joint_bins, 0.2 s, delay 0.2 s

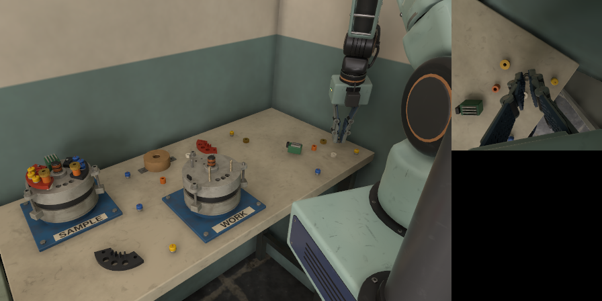R joints 12 47 -16 102 23 27 -20, 518 -224 47, 11 -7 -99, -38 -92 2, 10. Torso joints 377. Base. Camera -203 349 513, 82 -25 -52, -29 -96 0

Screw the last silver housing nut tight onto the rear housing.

124 118 137 139 108 130 88 0 128 128 128 128
